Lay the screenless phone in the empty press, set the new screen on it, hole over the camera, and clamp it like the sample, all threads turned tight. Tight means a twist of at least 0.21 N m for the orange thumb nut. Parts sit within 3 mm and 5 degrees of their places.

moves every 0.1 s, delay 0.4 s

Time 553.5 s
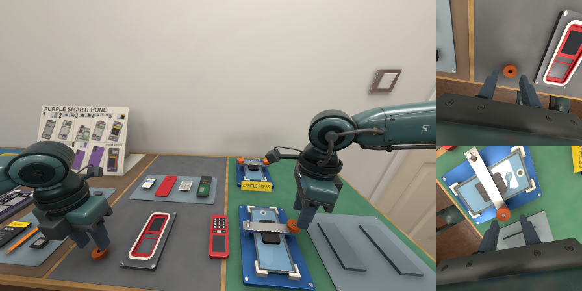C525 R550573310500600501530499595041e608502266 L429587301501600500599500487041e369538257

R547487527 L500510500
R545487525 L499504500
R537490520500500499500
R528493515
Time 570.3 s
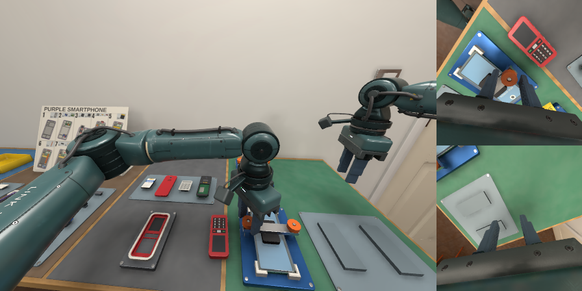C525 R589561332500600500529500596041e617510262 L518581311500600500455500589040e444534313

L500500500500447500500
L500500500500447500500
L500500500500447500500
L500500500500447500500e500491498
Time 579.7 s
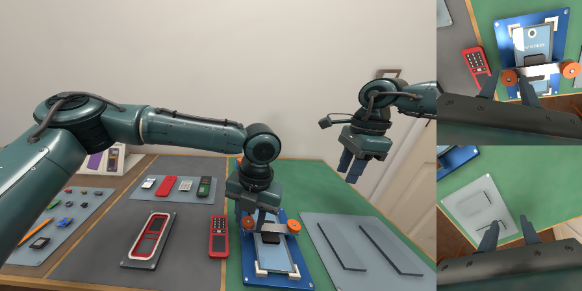C525 R589561332500600500529500596041e617510262 L518581311500600501593500465040e444516308

L500499500500452500500
L500500500500462500500
L500500500500476500500
L500500499500490500500
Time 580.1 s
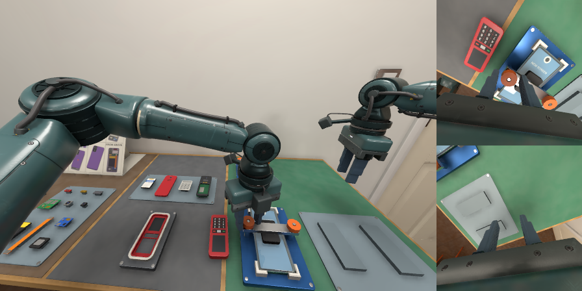C525 R589561332500600500529500596041e617510262 L518581311501600501592499540040e445511306

hold
L500500500500500500500
L500500500500500500483
hold
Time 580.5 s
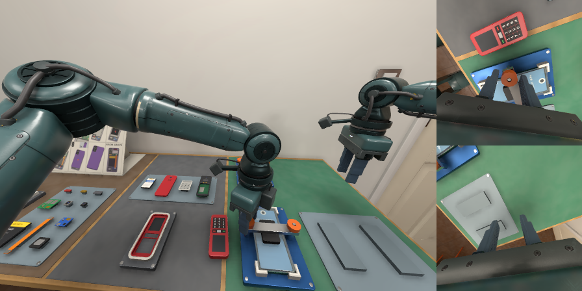C525 R589561332500600500529500596041e617510262 L518581311500600501557499582040e446507303

hold
hold
hold
L499500500500500500494
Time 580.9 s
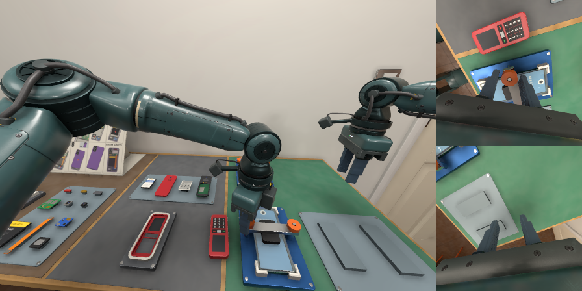C525 R589561332500600500529500596041e617510262 L518581311500600501555499584035e446507303

L499500500500512500500e500500500
L499500500500534500500
L500500500500550500500
L500500500500555500500e497514508
L500500500500555500500
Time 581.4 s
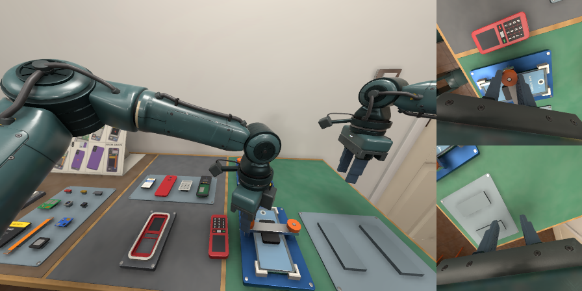C525 R589561332500600500529500596041e617510262 L518581311500600501556499583028e446507303

L500500500500555500500
L500500500500556500500e498513505
L500500500500556500500
L500500500500555501500
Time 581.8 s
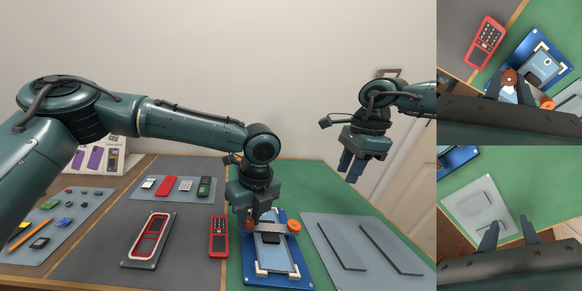C525 R589561332500600500529500596041e617511262 L518581311500600501596499527028e445511306

L500500500500555501500e500510504
L501500500500556500500
L501500500500556500500
L501500500500555500500e500509503
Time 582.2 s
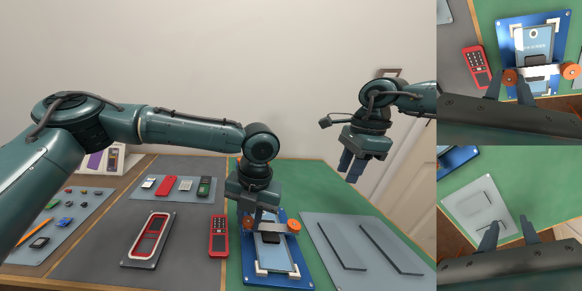C525 R589561332500600500529500596041e617510262 L518581311501600500586500449028e444516308

L501500500500555500500
L501500500500556500500
L501500500500556500500e500507502
L501500500500556500500
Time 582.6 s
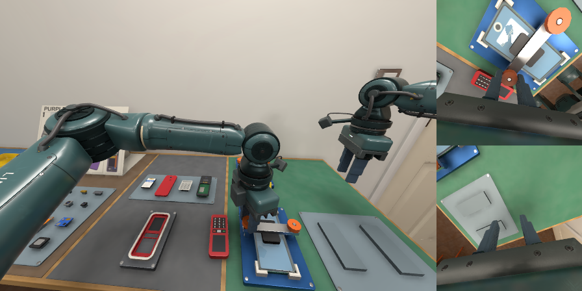C525 R589561332500600500529500596041e617510262 L518581311500600500523500403028e444522310

L501500499500555500500
L501501499500555500500e501508502
L501501499500556500500
L501501499500556500500
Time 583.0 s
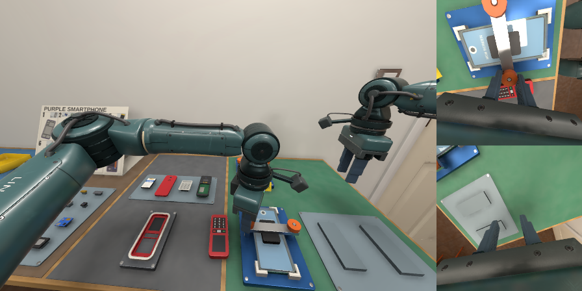C525 R589561332500600500529500596041e617510262 L518581311500600501446501416028e443525311

L501501499500556500500e501506501
L501501499500555500500
L501501499500556500500
L500501499500556500500e501505501
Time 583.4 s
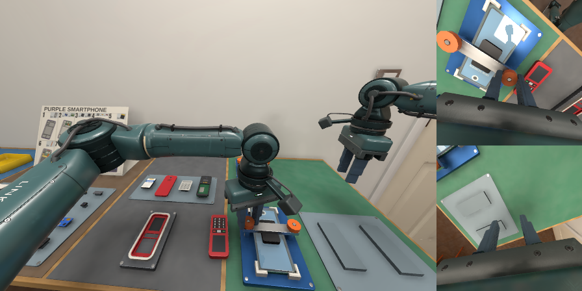C525 R589561332500600500529500596041e617510262 L518582311500600501402500480028e443529312

L500501499501556500500
L500501500501543500500
L500501500500522500500
hold
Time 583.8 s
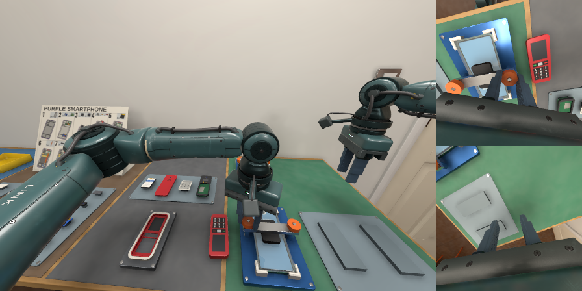C525 R589561332500600500529500596041e617510262 L518581311501600500418500557028e444532313

hold
L500501500500500501513
hold
hold
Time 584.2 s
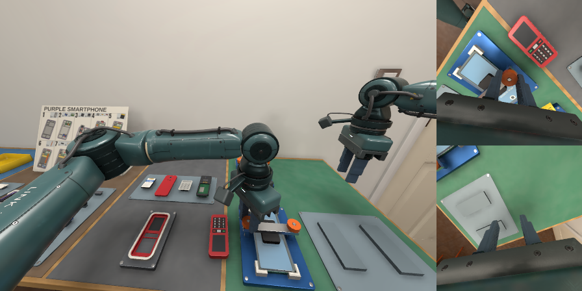C525 R589561332500600500529500596041e617510262 L518582311501600501455500589028e444534313

hold
L500500500500496500500
L500500500500478499500
L500499500500459499500
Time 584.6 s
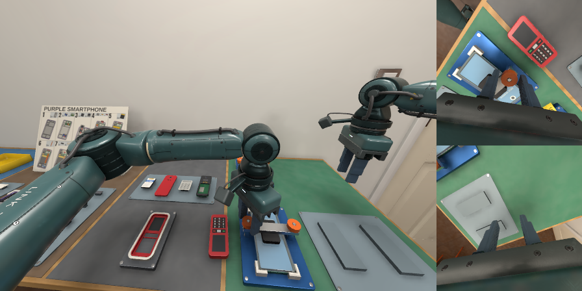C525 R589561332500600500529500596041e617510262 L518582311500600501455499589041e444534313

L500499500500449500500e500493499
L500500500500447500500
L500500500500447500500
L500500500500446500500e500491498
